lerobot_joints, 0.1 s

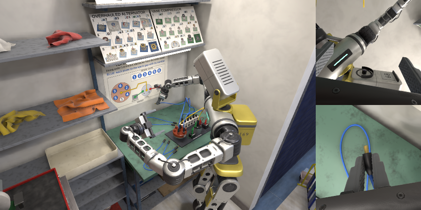R joints 83 94 -96 94 -98 53 9, 416 -565 176, 41 -11 -90, -11 -99 7, 14. L joints 83 33 -76 77 -15 92 -130, 387 37 413, -69 -71 -13, 41 -53 74, 110. Torso joints 475. Base. Camera 342 911 1043, 4 -86 -52, -100 -5 -1
{"right_j1.pos": 83.2, "right_j2.pos": 94.0, "right_j3.pos": -95.8, "right_j4.pos": 93.7, "right_j5.pos": -98.2, "right_j6.pos": 53.0, "right_j7.pos": 8.5, "right_grip.pos": 12, "left_j1.pos": 82.8, "left_j2.pos": 32.8, "left_j3.pos": -76.3, "left_j4.pos": 77.4, "left_j5.pos": -15.2, "left_j6.pos": 91.7, "left_j7.pos": -130.4, "left_grip.pos": 100, "t1.pos": 475.3, "forward.pos": 0.0, "left.pos": 0.0, "turn_left.pos": 0.0}

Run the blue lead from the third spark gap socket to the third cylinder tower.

{"right_j1.pos": 87.1, "right_j2.pos": 90.0, "right_j3.pos": -88.8, "right_j4.pos": 96.0, "right_j5.pos": -99.3, "right_j6.pos": 72.1, "right_j7.pos": 10.7, "right_grip.pos": 0, "left_j1.pos": 82.8, "left_j2.pos": 32.8, "left_j3.pos": -76.3, "left_j4.pos": 77.3, "left_j5.pos": -15.2, "left_j6.pos": 91.7, "left_j7.pos": -130.4, "left_grip.pos": 100, "t1.pos": 475.3, "forward.pos": -0.1, "left.pos": 0.1, "turn_left.pos": 0.0}
